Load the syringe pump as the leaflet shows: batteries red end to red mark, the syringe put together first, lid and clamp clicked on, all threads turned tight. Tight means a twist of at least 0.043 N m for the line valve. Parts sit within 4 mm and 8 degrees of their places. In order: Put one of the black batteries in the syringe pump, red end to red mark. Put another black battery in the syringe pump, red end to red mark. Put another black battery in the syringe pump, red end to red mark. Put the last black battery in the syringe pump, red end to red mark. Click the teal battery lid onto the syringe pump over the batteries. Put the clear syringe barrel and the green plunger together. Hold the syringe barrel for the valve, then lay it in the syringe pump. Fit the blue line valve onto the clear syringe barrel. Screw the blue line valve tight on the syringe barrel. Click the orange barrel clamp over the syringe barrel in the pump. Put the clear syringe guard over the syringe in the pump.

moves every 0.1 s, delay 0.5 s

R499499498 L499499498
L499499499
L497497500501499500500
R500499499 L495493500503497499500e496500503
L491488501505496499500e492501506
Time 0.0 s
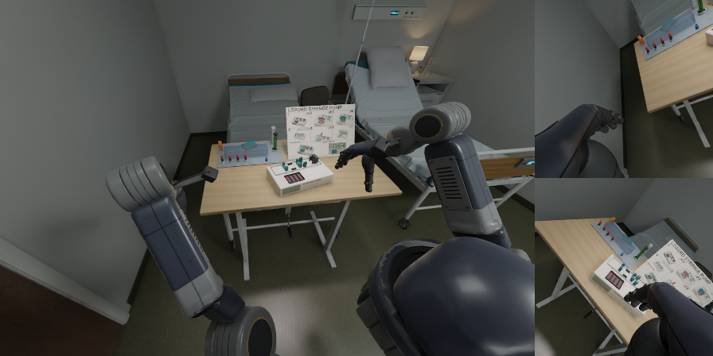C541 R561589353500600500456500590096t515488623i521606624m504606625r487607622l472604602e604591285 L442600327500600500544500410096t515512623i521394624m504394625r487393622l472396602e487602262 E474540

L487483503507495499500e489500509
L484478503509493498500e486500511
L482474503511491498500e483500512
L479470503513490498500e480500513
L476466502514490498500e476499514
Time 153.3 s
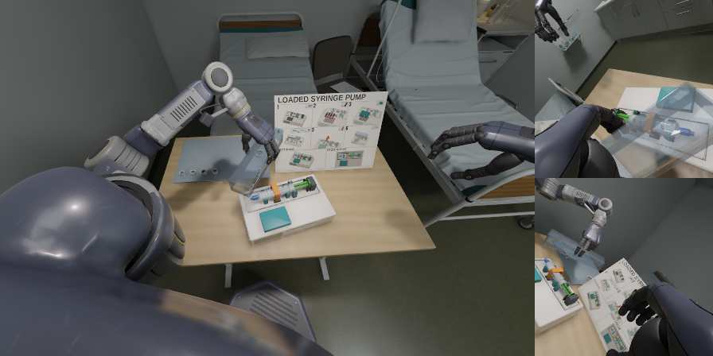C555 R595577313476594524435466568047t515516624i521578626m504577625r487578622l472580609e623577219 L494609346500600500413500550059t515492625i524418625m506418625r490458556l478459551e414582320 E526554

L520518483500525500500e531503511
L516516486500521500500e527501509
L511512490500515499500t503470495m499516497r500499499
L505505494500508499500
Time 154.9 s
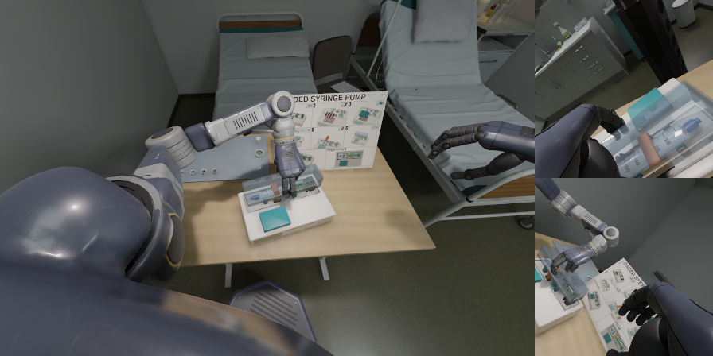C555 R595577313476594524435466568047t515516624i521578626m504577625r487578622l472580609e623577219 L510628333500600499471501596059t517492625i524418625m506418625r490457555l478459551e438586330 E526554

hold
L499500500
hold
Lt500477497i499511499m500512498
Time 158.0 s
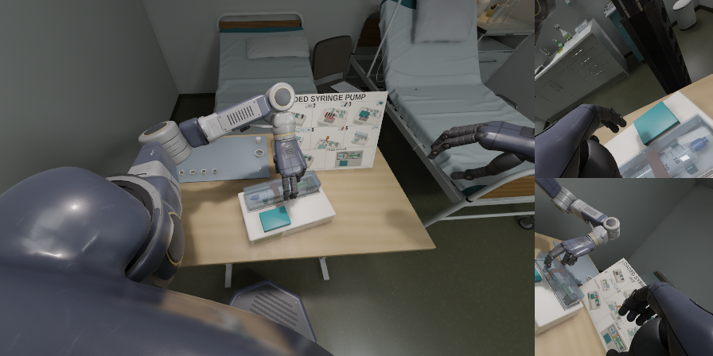C555 R595577313476594524435466568047t515516624i521578626m504577625r487578622l472580609e623577219 L509613325500600500471500596085t515503624i524403625m506403626r490460566l479460559e434578332 E526554

hold
hold
hold
hold
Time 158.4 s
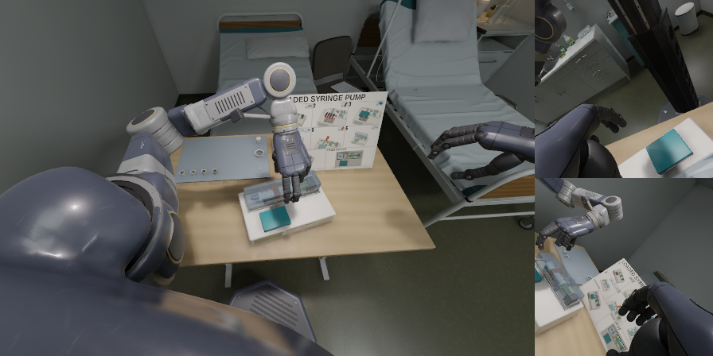C554 R595577313476594524435466568047t515516624i521578626m504577625r487578622l472580609e623577219 L508601316500600499471501596085t515503624i524403625m506403626r490460566l479460559e433573333 E526554

hold
hold
hold
L499499499
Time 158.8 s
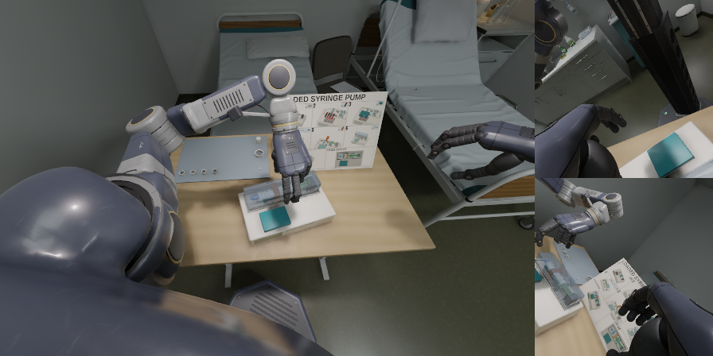C554 R595577313476594524435466568047t515516624i521578626m504577625r487578622l472580609e623577219 L508600316500600499471501596085t515503624i524403625m506403626r490460566l479460559e433573333 E526554

hold
hold
hold
hold
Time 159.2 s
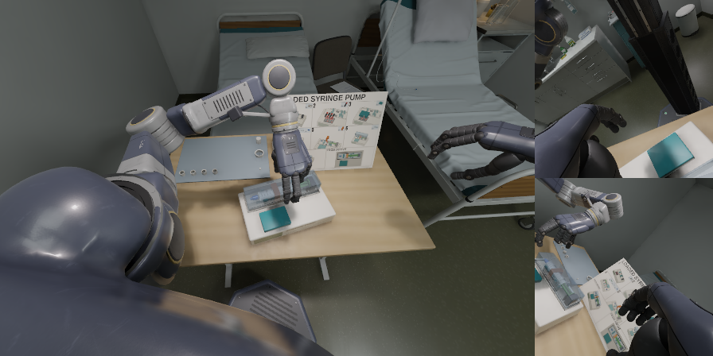C554 R595577313476594524435466568047t515516624i521578626m504577625r487578622l472580609e623577219 L508600316500600499471501596085t515503624i524403625m506403626r490460566l479460559e433573333 E526554

done
